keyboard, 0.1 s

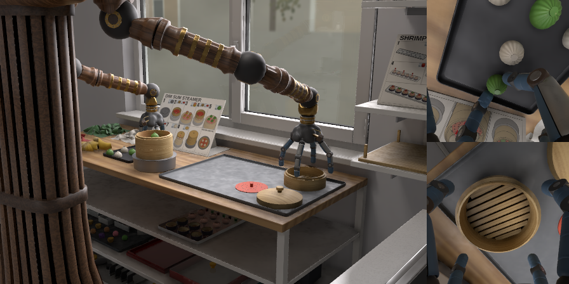R 372 587 1905, 0 100 0, -88 0 48, 185, tips 0 -102 179, 103 0 179, 0 103 179, -103 0 179. L -321 640 2460, -3 100 3, -85 -1 -52, 31, tips 0 24 180, 146 0 158, 0 -26 180, -142 0 161. Base. Camera 670, 0 25 97, 100 0 0

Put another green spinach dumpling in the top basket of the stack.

R> x1 L> r5 x15 index -1 0 1 ring 1 0 1
